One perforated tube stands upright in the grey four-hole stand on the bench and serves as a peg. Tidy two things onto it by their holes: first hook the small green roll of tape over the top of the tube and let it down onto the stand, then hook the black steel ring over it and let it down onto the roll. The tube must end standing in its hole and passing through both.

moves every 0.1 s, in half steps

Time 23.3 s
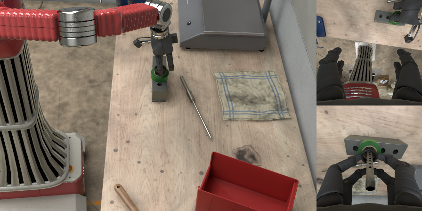C547 R519787560517599502488500599034t518475646i518526646m482507641r482493641e456700502 L481739590500600500512500401126t518574647i518426647m482426647r482574647e445692663

R498516500e504512500
R498504500e502506500
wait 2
Rt500508498i500489497r500501499
Rt500501500i500499500m500499500r500501500
Rt500499500i500501500m500501500r500499500
hold
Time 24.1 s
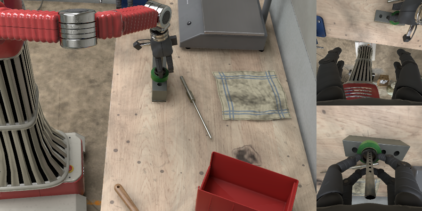C547 R519788560517599502488500599038t518474647i518527646m482508641r482493642e456701502 L481739590500600500512500401126t518574647i518426647m482426647r482574647e445692663

Rt500499500i500501500m500502500r500498500
Rt500499500m500502500r500498500
Rt500495500i500505500m500506501r500494501
Rt500493500i500507500m500514503r500486503
Rt500495500i500507500m500517504r500482504
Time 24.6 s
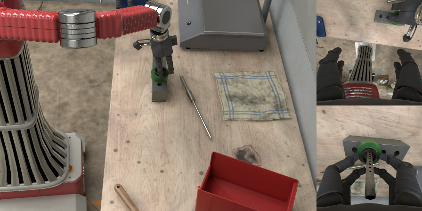C547 R519788560517599502488500599045t518469647i518531646m482514642r482487642e456701502 L481739590500600500512500401126t518574647i518426647m482426647r482574647e445692663

Rt500499500i500506500m500515504r500484504
Rt500502500i500502500m500510502
Rt500503500i500498500m500505501r500495501
Rt500502500i500496500
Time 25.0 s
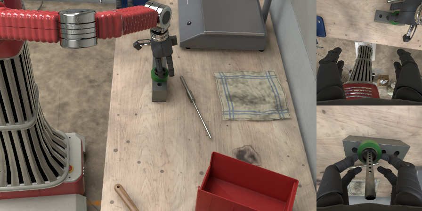C547 R519788560517599502488500599050t518469647i518535646m482528646r482472646e456701502 L481739590500600500512500401126t518574647i518426647m482426647r482574647e445692663

Ri500495500m500502501r500498500
hold
hold
R498482500t500496500i500503500m500504500r500496500
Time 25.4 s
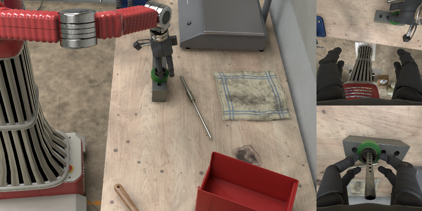C547 R519788560517599502488500599045t518470647i518531646m482530647r482470646e456701502 L481739590500600500512500401126t518574647i518426647m482426647r482574647e445692663

R498464500t500493500i500507500m500507500r500492500
R498440500t500490500i500510500m500510500r500489500
R498422500t500490500i500511500m500511500r500489500
R498408500e486468496
